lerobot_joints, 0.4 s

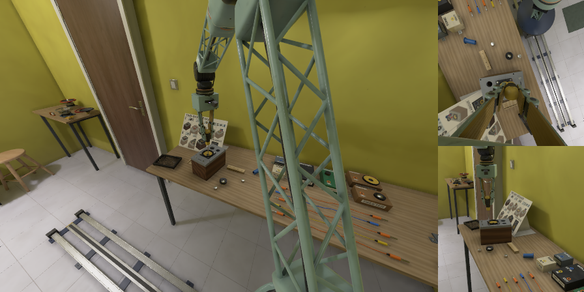R joints 5 28 94 0 59 163, 791 -68 310, -1 0 -100, -20 98 0, 31. Torso joints 31. Base. Head -24 32. Camera 62 174 722, 77 -34 -54, -40 -92 0
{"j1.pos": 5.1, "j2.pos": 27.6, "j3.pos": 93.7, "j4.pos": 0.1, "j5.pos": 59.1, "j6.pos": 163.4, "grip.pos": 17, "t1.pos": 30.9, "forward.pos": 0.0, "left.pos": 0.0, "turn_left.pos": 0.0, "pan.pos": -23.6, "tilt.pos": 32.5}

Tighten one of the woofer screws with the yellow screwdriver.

{"j1.pos": 5.0, "j2.pos": 27.2, "j3.pos": 93.9, "j4.pos": -0.2, "j5.pos": 58.9, "j6.pos": 163.8, "grip.pos": 13, "t1.pos": 30.8, "forward.pos": 0.0, "left.pos": 0.0, "turn_left.pos": 0.0, "pan.pos": -23.6, "tilt.pos": 32.5}
